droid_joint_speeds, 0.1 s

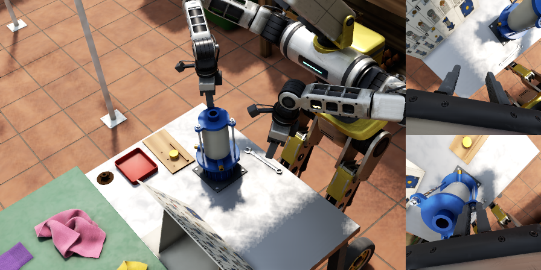R joints 130 53 -118 121 -67 83 101, 359 -205 279, 0 0 -100, -64 -77 0, 12. L joints 138 42 -117 116 -59 68 11, 388 114 336, 15 -21 -97, -80 -59 0, 50. Torso joints 382. Base. Camera 1080 853 1438, -38 -59 -71, -78 62 -10

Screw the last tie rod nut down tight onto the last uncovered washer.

[0.22, -0.09, -0.25, 0.02, 0.07, -0.14, 2.01, 0.92, 0.00, 0.01, 0.00, 0.01, 0.00, 0.00, 0.00, 0.55, 0.000, 0.000, 0.000, 0.00]
